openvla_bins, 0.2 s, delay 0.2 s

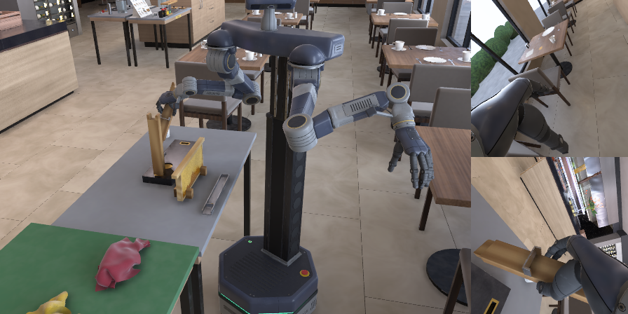R -335 -222 2047, -7 56 82, -96 -27 10, 44, tips 16 16 125, 24 75 125, 6 75 125, -10 42 56, -22 41 52. L 483 54 1192, -6 94 34, -29 -34 89, 96, tips 15 12 123, 21 -106 124, 4 -106 125, -13 -107 122, -28 -104 102. Base. Camera 963, -1 -89 -46

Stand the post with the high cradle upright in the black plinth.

139 121 133 151 137 119 78 128 128 128 128 128 128 128 128 128 128 128 128 128 128 128 128 128 128 128 128 128 255 128 128 128 128 128 128 128 128 128 128 128 128 128 128 128 128 128 128
